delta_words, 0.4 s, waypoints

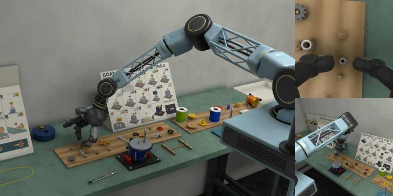R -236 897 1531, -39 90 -18, -55 -7 83, 27, tips 0 -27 158, 30 122 159, 0 24 160, -30 122 159. Base. Camera 926, 3 40 92, 100 -7 0

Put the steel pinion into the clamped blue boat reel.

R left 2 down 22 near 1 close 1t500500500i500503497m500499500r500503497 B500500500
